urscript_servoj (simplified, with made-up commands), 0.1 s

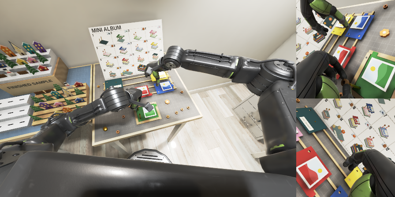R joints 84 24 -93 94 63 -54 37, 520 20 95, -1 -1 -100, 75 66 -1, 74, tips 15 2 125, 24 91 126, 7 91 125, -10 41 66, -21 39 59. L joints 33 31 -52 137 19 -102 54, 366 85 65, 0 0 -100, -98 21 0, 3, tips 18 -34 106, 19 -59 107, 6 -45 63, -10 -43 55, -22 -42 50. Torso joints 391. Base. Head 5 57. Camera 93 7 547, 55 5 -84, 9 -100 0
right: servoj([1.4736, 0.4150, -1.6256, 1.6457, 1.1031, -0.9459, 0.6496])
right: rq_move(58)
right: set_thumb([0.015, 0.002, 0.125])
right: set_index([0.024, 0.091, 0.126])
right: set_middle([0.007, 0.091, 0.125])
right: set_ring([-0.010, 0.041, 0.066])
right: set_little([-0.021, 0.039, 0.059])
left: servoj([0.5692, 0.5444, -0.9156, 2.3927, 0.3397, -1.7842, 0.9377])
left: rq_move(246)
left: set_thumb([0.018, -0.034, 0.106])
left: set_index([0.019, -0.059, 0.107])
left: set_middle([0.006, -0.045, 0.063])
left: set_ring([-0.010, -0.043, 0.055])
left: set_little([-0.022, -0.042, 0.050])
set_torso([0.391])
set_base([0.000, 0.000, 0.0000])
set_head([0.0860, 0.9873])

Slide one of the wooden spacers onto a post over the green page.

left: servoj([0.5576, 0.5501, -0.9219, 2.3872, 0.3275, -1.7674, 0.9375])
left: rq_move(255)
left: set_thumb([0.018, -0.038, 0.103])
left: set_index([0.020, -0.053, 0.105])
left: set_ring([-0.010, -0.044, 0.055])
set_base([0.000, 0.000, -0.0001])
